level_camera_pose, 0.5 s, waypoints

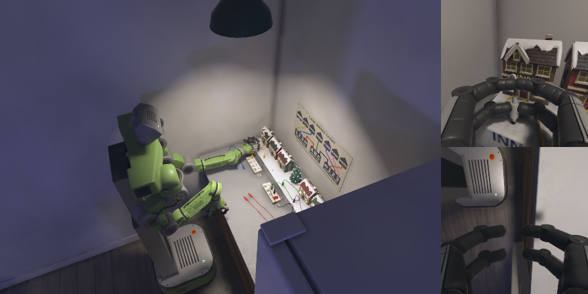R -115 1484 902, 0 100 0, 94 0 35, 20, tips 19 -18 131, 18 18 131, -18 19 131, -18 -19 131. L 171 1428 1455, 76 3 65, 65 -2 -76, 0, tips 19 6 132, 18 -5 130, -18 -10 130, -18 11 130. Base. Camera 1532, -5 71 70, 100 7 0
R471871476500600500594500535020t500500500i500500500m500500500r500500500 L543857614576503565565498424000t500500500i500500500m500500500r500500500 B500500500

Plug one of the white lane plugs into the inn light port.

Rm500501500 L542861613576505565565498424000t500480483i500528475m500527479r500473479
